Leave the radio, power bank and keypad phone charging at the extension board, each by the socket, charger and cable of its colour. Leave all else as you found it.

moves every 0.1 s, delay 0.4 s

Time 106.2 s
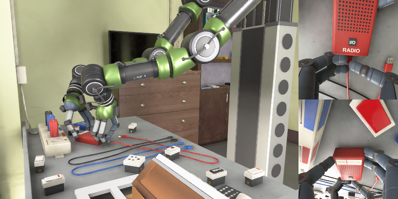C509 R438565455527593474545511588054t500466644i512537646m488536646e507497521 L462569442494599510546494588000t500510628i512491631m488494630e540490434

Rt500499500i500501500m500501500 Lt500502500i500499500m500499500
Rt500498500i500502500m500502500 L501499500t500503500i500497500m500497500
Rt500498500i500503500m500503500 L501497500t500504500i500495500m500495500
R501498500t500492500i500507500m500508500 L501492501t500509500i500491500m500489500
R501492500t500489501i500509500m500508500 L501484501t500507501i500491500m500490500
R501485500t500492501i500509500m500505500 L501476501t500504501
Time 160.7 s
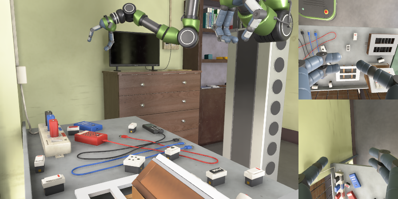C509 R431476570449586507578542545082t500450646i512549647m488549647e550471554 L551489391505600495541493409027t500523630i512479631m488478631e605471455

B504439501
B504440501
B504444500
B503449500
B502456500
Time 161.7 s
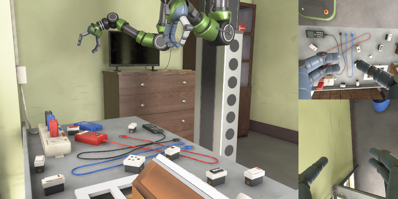C509 R402477624450586506578542545082t500450646i512549647m488549647e522471606 L523489445506600494542492409027t500523630i512479631m488478631e577471507

hold
hold
hold
hold
hold
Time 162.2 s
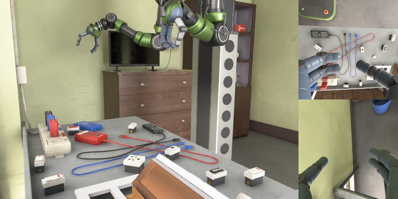C509 R400477628450586506578542546082t500450646i512549647m488549647e518471613 L521489449505600494542492409027t500523630i512479631m488478631e574471514

hold
hold
hold
R501501500 L501501500
R501505500e500506500 L501505500e500506500
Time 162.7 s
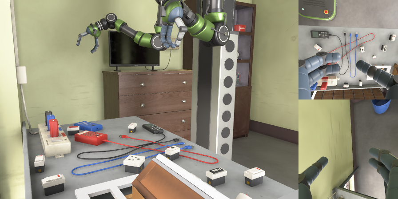C509 R399477628450586506578542546082t500450646i512549647m488549647e518471613 L520489450506600494542492410027t500523630i512479631m488478631e574471514

R501511501e500512500 L501511501e500512500
R501518500e499519500 L501518501e499519500
R501523500e500523500 L501524500e500523500
R501529500e501525500 L501530500e501525501
R501530500e502526500 L501530500e501526501
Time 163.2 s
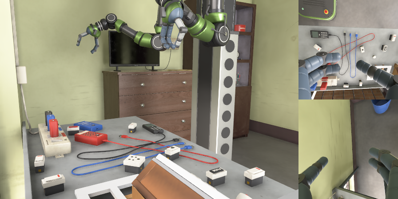C509 R399478628450586506578542546082t500450646i512549647m488549647e518471613 L521490449505600494542492409027t500523630i512479631m488478631e574471514

R501529500e501526500 L501529500e501526501
R501525501e500526500 L501526500e500526500
R501525500e500526500 L501525500e500526500
R501525500e500526500 L501525500e500526500
R501524500e499526500 L501525500e499526500
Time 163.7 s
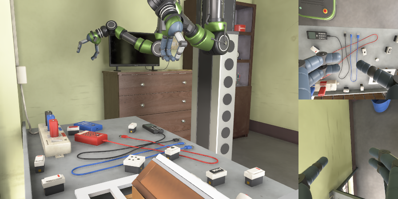C509 R399489628450586506578542546082t500450646i512549647m488549647e518481613 L521501449505600494542492410027t500523630i512479631m488478631e574481515

R501525500e500526500 L501526500e500526500
R501525501e500526500 L501526500e500526500
R501525501e500526500 L501525500e500526500
R501525500e500526500 L501525500e500526500
R501525500e500526500 L501525500e500526500
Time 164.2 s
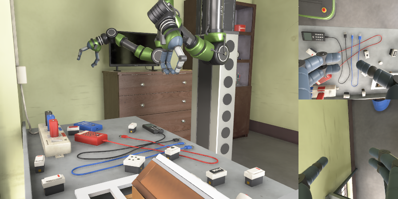C509 R399499628450586506578542546082t500450646i512549647m488549647e519492613 L521511449505600494542492410027t500523630i512479631m488478631e574492515

R501524500e500526500 L501525500e500526500
R501525500e500526500 L501525500e500526500
R501525500e500526500 L501525501e500526500
R501525500e500526500 L501525501e500526500
R501524500e499526500 L501525500e499526500
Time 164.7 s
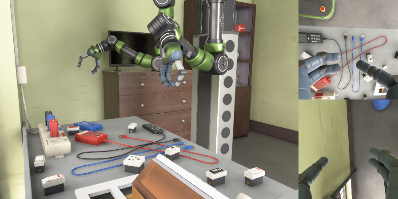C509 R399512628450586506578542546082t500450646i512549647m488549647e519503613 L521524449505600494542492409027t500523630i512479631m488478631e574503515

R501523500e499526500 L501523500e499526499
R501519500e497526501 L501519500e497526498
R501513500e497520501 L501514500e497521498
R501507500
hold
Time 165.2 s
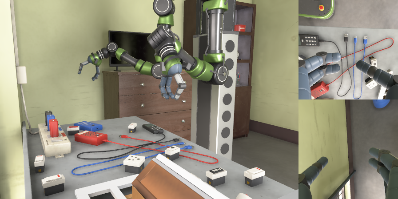C509 R400522628450586506578542546082t500450646i512549647m488549647e519514613 L521534449505600494542492409027t500523630i512479631m488478631e574514515

hold
hold
L501507501501499500500
L500516501503498499500
L500530502505496498500
L500541503507495497500
